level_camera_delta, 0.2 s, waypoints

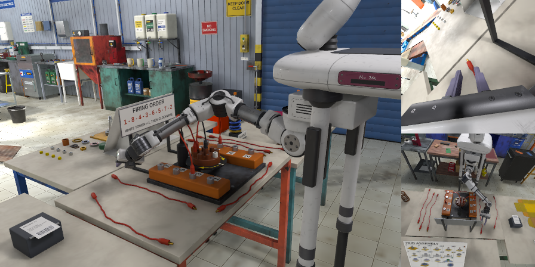R -371 572 1339, -55 59 59, 83 34 43, 28. Base. Camera 662, -1 31 95, 100 4 0

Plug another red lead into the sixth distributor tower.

R471516520516476480500 B500500500
